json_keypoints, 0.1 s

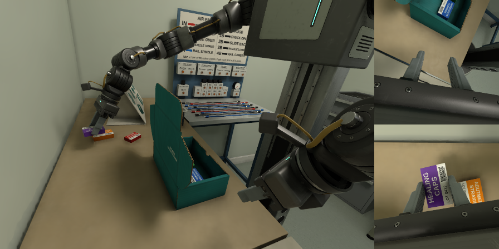R 724 -235 81, 50 9 -86, 19 -98 0, 43. L 440 268 156, -1 -57 -82, -97 -19 14, 45. Base. Camera 690 432 394, -43 -80 -41, -90 43 10
{"right": {"points": [664.5, -245.9, 184.5, 718.2, -203.9, 80.9, 729.8, -265.7, 80.9]}, "left": {"points": [441.1, 336.7, 254.6, 408.6, 261.8, 160.9, 471.7, 273.9, 151.8]}, "base": [0.0, 0.0, 0.000]}

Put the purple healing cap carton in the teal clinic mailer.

{"right": {"points": [615.0, -250.5, 210.2, 663.4, -205.1, 106.2, 680.8, -260.3, 106.2]}, "left": {"points": [440.7, 336.8, 254.7, 408.2, 261.9, 160.9, 471.3, 274.0, 151.9]}, "base": [-0.1, 0.0, 0.000]}
